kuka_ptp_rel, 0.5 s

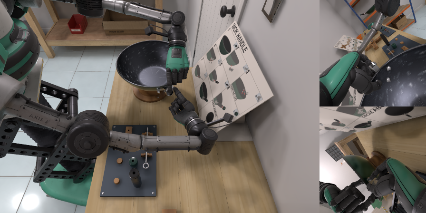R joints 49 22 -18 33 105 -101 57, 533 -164 138, -25 87 43, 19 48 -86, 4, tips 15 31 124, 16 56 125, 6 44 74, -10 40 66, -21 39 59. L joints 81 -6 -81 32 127 -74 -83, 517 -149 156, -10 -24 -97, 33 91 -26, 27, tips 19 -19 124, 17 -76 125, 6 -45 63, -10 -43 56, -22 -42 51. Torso joints 305. Base. Camera 342 -603 646, 17 60 -78, 96 -29 -1

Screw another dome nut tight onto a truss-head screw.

R: PTP_REL {A1 -0.02, A2 0.06, A3 0.05, A4 -0.02, A5 0.03, A6 -0.09, A7 -0.06}
R: GRIP(20.8)
R: SET_index({index_x -0.1, index_y 4.0, index_z -1.4})
L: PTP_REL {A1 0.03, A2 -0.10, A3 -0.04, A4 -0.02, A5 -0.03, A6 0.06, A7 0.08}
L: GRIP(11.5)
SET_base({forward -0.1, left 0.1, turn_left 0.05})
